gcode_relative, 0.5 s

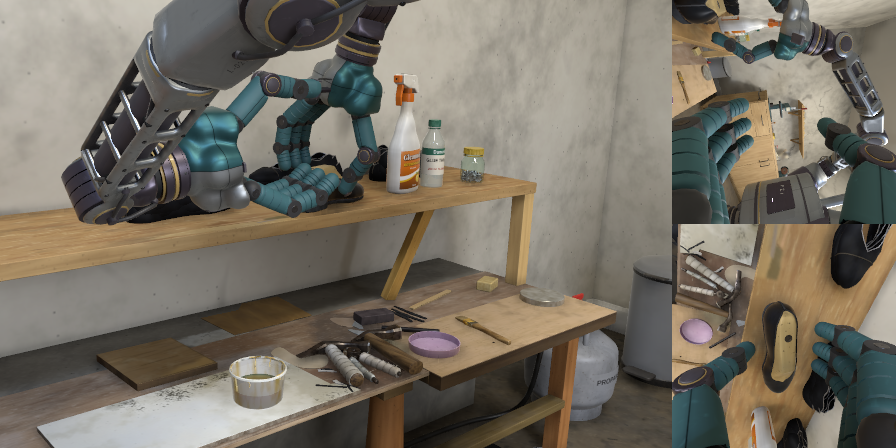R 954 11 353, 29 9 -95, 90 30 31, 101, tips 0 -66 232, 37 63 235, 0 63 235, -37 64 234. L 725 220 455, -2 -99 15, -8 16 98, 116, tips 0 74 232, 37 -71 234, 0 -71 235, -37 -70 234. Camera -190 922 587, 75 -62 -23, -63 -77 3

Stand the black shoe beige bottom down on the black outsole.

T1 G91 G1 X-43.2 Y-0.7 Z77.6 A0.0 B0.0 C0.0 S104.1
T2 G91 G1 X0.0 Y0.0 Z0.0 A0.0 B0.0 C0.0 S116.9
